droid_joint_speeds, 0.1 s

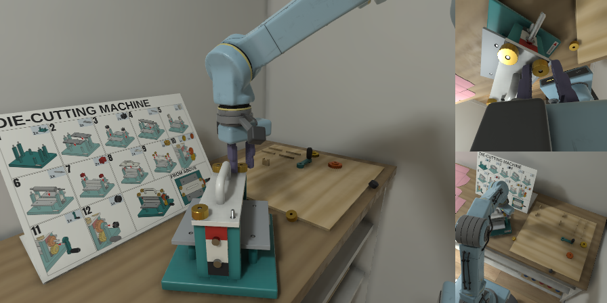R joints -1 23 13 98 -25 71 12, 539 95 144, 0 0 -100, -26 -97 0, 30. Torso joints 453. Base. Camera 227 464 336, 64 -70 -32, -75 -66 -3

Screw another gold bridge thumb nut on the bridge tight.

[0.30, -0.02, 0.40, 0.09, -0.16, -0.02, -1.87, 0.58, 0.000, 0.000, 0.000, 0.00]
